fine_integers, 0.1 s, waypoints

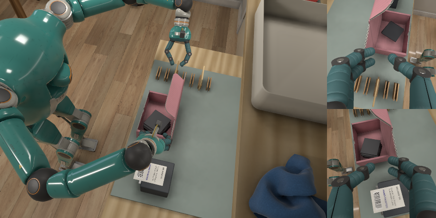R 610 -183 1034, 11 65 -75, 98 -17 0, 24, tips 0 -21 145, 12 20 147, -12 20 147. L 610 176 1034, 10 -64 -76, -99 -16 0, 24, tips 0 21 146, 12 -20 146, -12 -20 147. Base. Camera 658 -561 1828, -6 53 -85, 97 22 7
60998,-18345,103369,-19756,-16573,-7391,2417,0,-2124,14549,1151,2003,14672,-1152,2003,14672,61016,17601,103371,19644,-16787,7285,2390,0,2099,14572,1151,-2012,14644,-1152,-1990,14679,0,0,0

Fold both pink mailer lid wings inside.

62849,-17548,102641,-19667,-16485,-7576,2361,0,-2160,14584,1151,1953,14697,-1152,1953,14697,63211,17125,102531,19700,-16580,7525,2412,0,2167,14588,1152,-1958,14640,-1152,-2044,14688,48,29,1
